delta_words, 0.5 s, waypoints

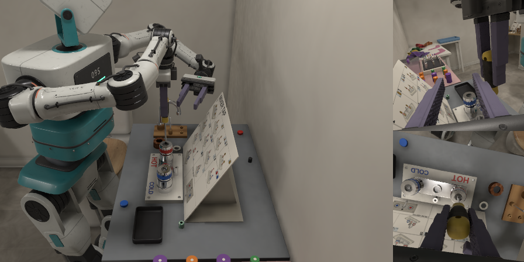R -98 588 1068, 0 100 1, -8 -1 100, 32. L -16 573 1092, -29 13 -95, -96 0 29, 52. Base. Camera 840, 2 53 85, 100 -3 0

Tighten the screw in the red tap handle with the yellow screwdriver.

R right 2 down 3 away 2 tipnear 1 cw 68 close 32 L right 0 tipaway 0 B500500500
